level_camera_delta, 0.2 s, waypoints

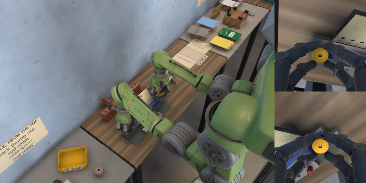R 69 1004 887, 0 100 0, 98 0 20, 13, tips 19 -14 146, 18 15 146, -18 14 146, -18 -13 146. L -99 1006 680, 0 100 0, 45 0 89, 11, tips 18 14 146, 18 -13 147, -18 -14 146, -18 14 146. Base. Camera 1078, -4 74 67, 100 5 0

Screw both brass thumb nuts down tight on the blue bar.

R500500501500482500495t500502500i500499500m500496500r500505500 L499500500500481500497t500496500i500498500m500504500r500496500 B500500500
